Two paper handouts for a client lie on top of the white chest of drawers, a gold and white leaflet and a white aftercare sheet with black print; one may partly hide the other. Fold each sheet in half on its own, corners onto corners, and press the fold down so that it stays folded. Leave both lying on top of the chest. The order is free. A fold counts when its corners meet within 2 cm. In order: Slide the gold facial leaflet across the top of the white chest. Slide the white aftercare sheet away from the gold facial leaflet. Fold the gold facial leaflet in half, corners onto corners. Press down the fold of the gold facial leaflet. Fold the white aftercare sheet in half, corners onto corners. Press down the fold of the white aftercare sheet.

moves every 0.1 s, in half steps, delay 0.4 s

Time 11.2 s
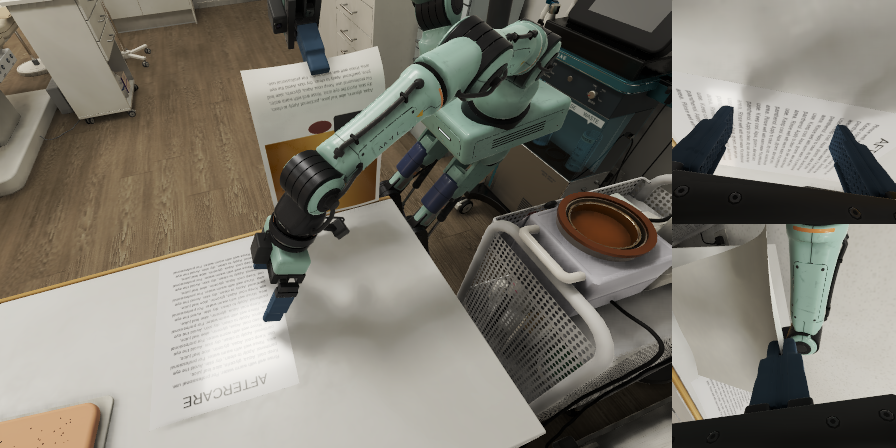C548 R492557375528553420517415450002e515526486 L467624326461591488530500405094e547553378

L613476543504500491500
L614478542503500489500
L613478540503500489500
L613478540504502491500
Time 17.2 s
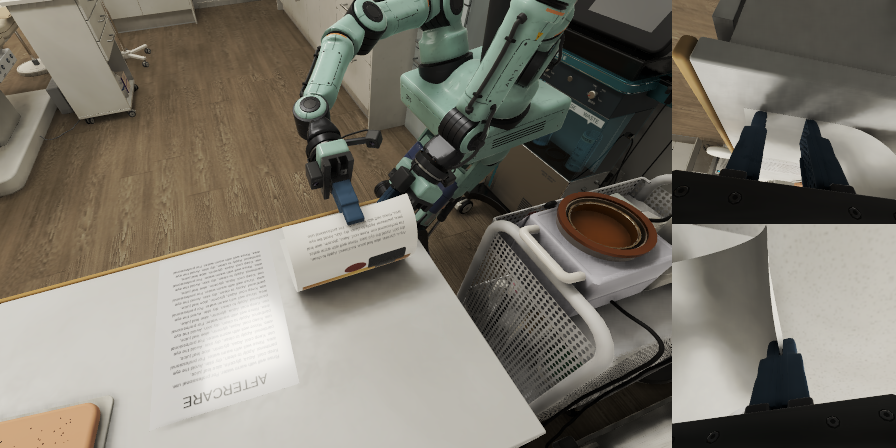C548 R504600341531525408508403476002e511569464 L518630366441578479534500406034e579515389

R481556558508500503500
R485556544508500498500
R488558529509500495500
R494556514
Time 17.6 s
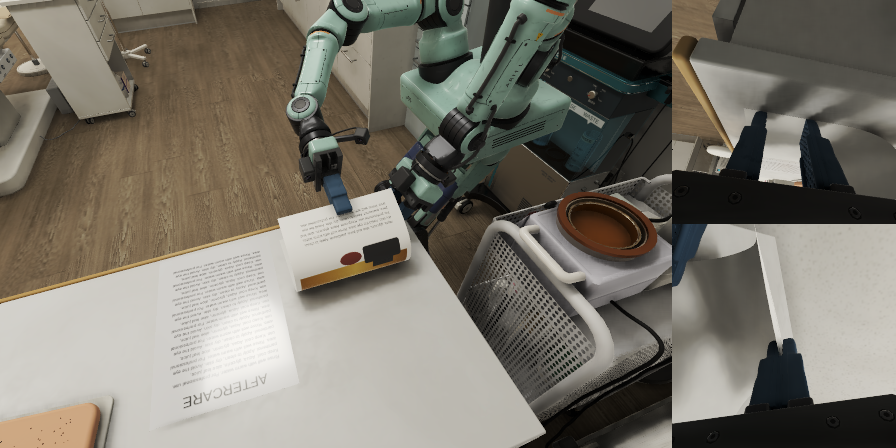C548 R500608353532527409509404474002e502569475 L518630366441578479534500406034e579515389

R497554506
R499548503
R498544501
R497536499
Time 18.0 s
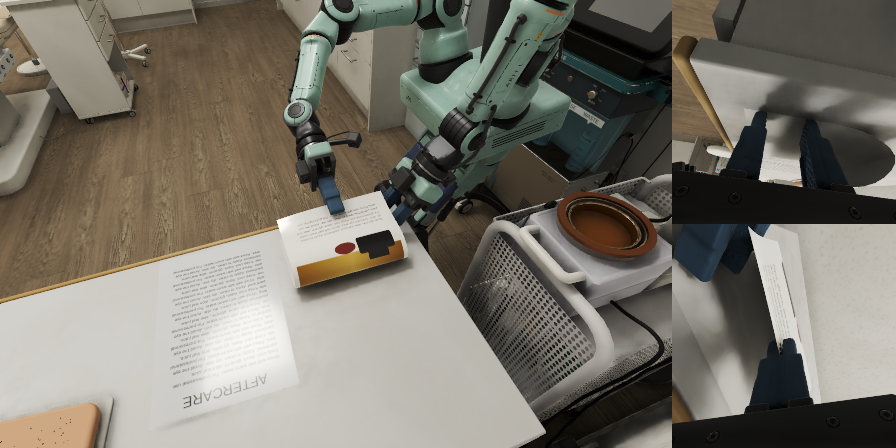C548 R497618362532532411509405470002e498571481 L518630366441578479534500406034e579515389

R499532498
R499520498
hold
hold
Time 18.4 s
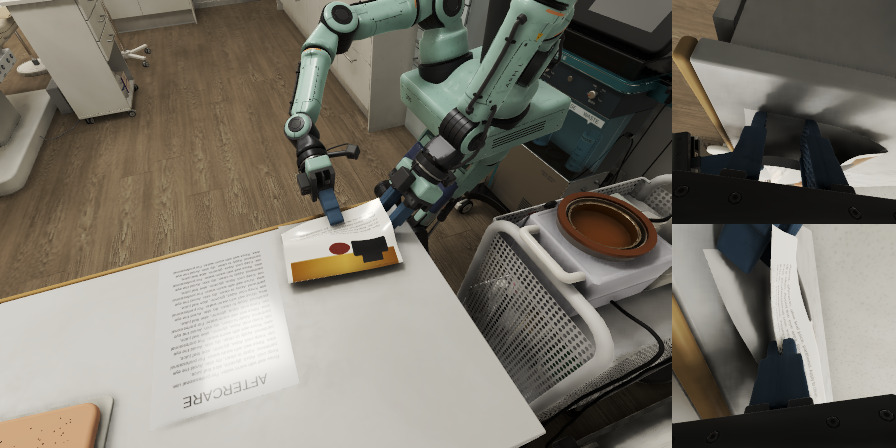C548 R496626363532532411508405469002e498576480 L517630366441578479534500406034e579515389

R500512500504500500500 L504502500
L502492499500504496500
L490490498500516496500
L478492496499528498500
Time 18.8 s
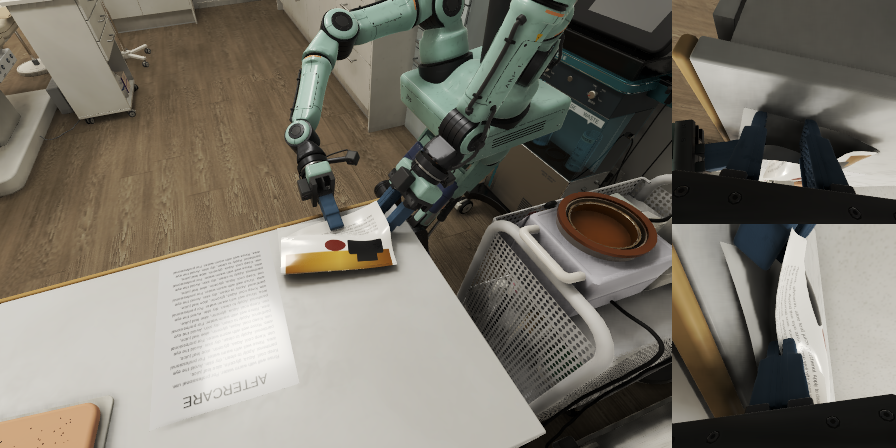C548 R496629363532531411508405470002e498579480 L517630366441578479534500406034e578515389

L479504495500526500500
L488512495
L496516497500506500500
R500510500 L499514498
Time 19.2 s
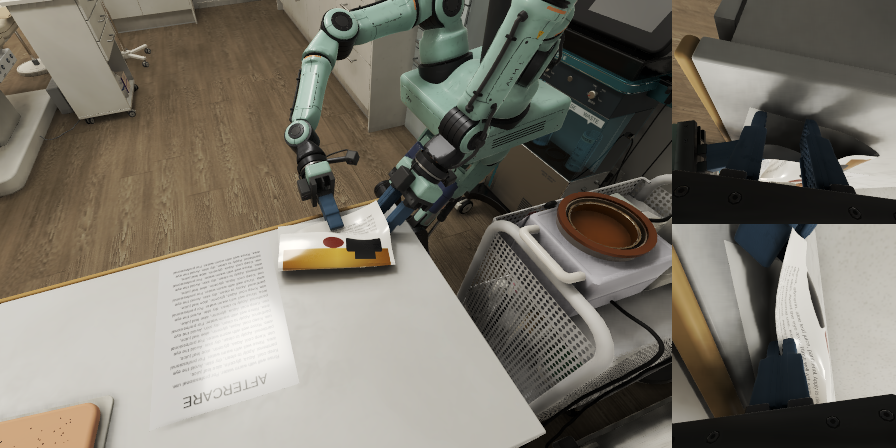C548 R496629363532531411508405469002e498579480 L517629367441579481531500405034e579514389

R500500500 L500514500
R500488500
R500470500501500502500
R503452496499500503500
